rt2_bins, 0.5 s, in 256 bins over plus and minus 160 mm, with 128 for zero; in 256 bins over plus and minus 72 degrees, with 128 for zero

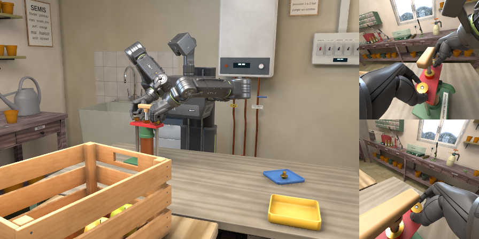R 559 -18 1040, 47 14 -87, 32 -95 2, 12, tips 13 21 104, 13 55 105, 6 37 60, -8 34 54, -18 33 49. L 573 90 1040, -37 -33 -87, -63 77 -2, 11, tips 12 -21 105, 13 -55 105, 5 -36 61, -8 -34 54, -18 -33 49. Base. Camera 1690 733 1302, -88 -42 -20, -43 90 1

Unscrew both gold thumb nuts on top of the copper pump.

0 129 127 128 128 128 196 255 128 128 128 128 127 128 128 128 125 128 128 126 128 128 126 127 129 128 129 129 196 255 128 127 128 128 128 128 128 128 125 128 128 126 128 128 126 128 128 128
